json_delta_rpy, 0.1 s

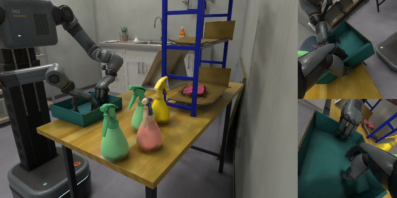R 472 -12 18, 0 0 -100, 50 87 0, 48, tips 19 16 123, 27 83 124, 6 80 124, -16 81 121. L 443 138 27, -1 2 -100, -2 100 2, 14, tips 17 -35 122, 25 -65 124, 6 -66 123, -14 -65 121. Base. Camera 1251 -613 413, -53 78 -34, 83 56 -1

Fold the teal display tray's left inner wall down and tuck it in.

{"right": {"grip": 0.53}, "left": {"position": {"x": 0.0, "y": 0.5, "z": 1.0}, "rotation": {"roll": -0.7, "pitch": -0.4, "yaw": 0.1}, "grip": 0.00, "thumb": {"thumb_x": -1.2, "thumb_y": -2.0, "thumb_z": -0.5}, "index": {"index_x": -0.1, "index_y": 2.7, "index_z": -1.1}, "middle": {"middle_x": 0.0, "middle_y": 2.1, "middle_z": -0.2}, "ring": {"ring_x": 0.0, "ring_y": 0.9, "ring_z": 0.1}}}
